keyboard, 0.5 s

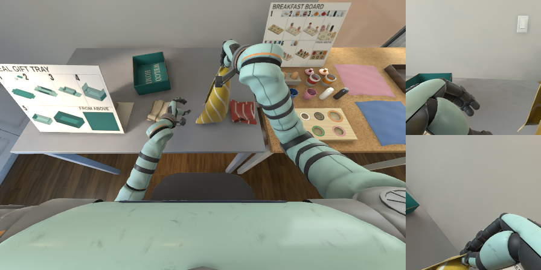R 69 301 406, -10 89 45, -18 -46 87, 0, tips 11 35 105, 18 38 104, 3 38 105. L -75 501 382, 62 61 49, 43 26 -86, 34, tips 13 -16 105, 18 -63 105, 4 -63 105. Base. Head 0 60. Camera 1403, 0 90 43, 100 0 0

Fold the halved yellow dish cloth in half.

L> d23 f9 w16 i1 q8 l13 x1
